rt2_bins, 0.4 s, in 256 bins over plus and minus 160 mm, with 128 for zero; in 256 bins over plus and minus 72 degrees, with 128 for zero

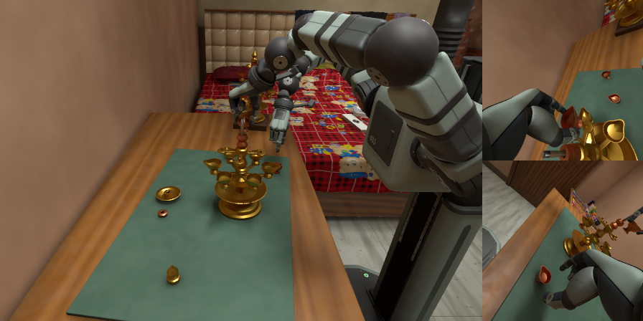R 357 -189 100, -1 0 -100, 38 93 0, 30, tips 12 10 104, 13 69 106, 6 37 62, -8 34 55. L 486 -34 252, 0 0 -100, -83 56 0, 18, tips 13 -17 104, 12 -58 105, 5 -38 53, -8 -36 47. Base. Camera 508 693 547, -2 -87 -50, -100 1 2

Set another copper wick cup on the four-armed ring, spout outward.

0 128 129 128 128 128 128 160 128 128 128 128 128 128 128 128 128 128 128 128 128 129 128 128 128 128 246 128 128 128 128 128 128 128 128 128 128 128 128 128 128 128
